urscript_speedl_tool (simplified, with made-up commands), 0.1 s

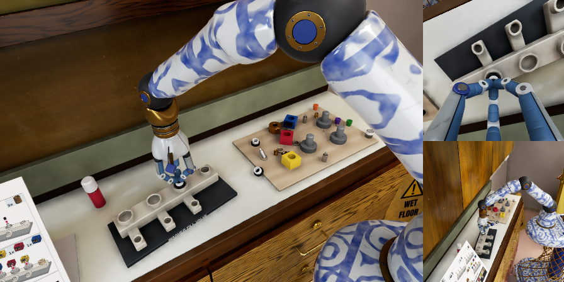R -133 483 472, 0 100 0, -93 0 36, 0, tips 0 -9 145, 7 4 144, -6 4 144. Base. Camera 562, -6 62 78, 100 9 0

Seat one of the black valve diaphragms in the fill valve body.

speedl(in_tool([0.000, 0.000, 0.011, 0.00, 0.00, 0.00]), a=5)
rq_move(252)
set_thumb([0.000, -0.054, 0.032])
set_index([0.064, 0.039, 0.048])
set_middle([-0.066, 0.037, 0.053])
set_base([0.000, 0.000, 0.00])
